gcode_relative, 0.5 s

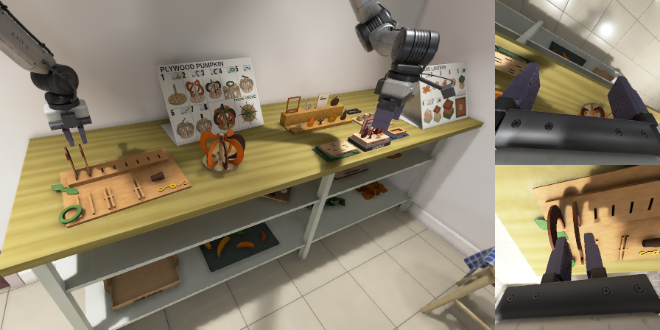R -179 -443 142, 0 0 -100, 16 99 0, 21. L 413 165 280, 5 -4 -100, 12 -99 4, 94. Base. Camera 612 -541 555, -57 58 -59, 67 74 7

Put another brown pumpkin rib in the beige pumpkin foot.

T1 G91 G1 X-0.1 Y0.3 Z-10.9
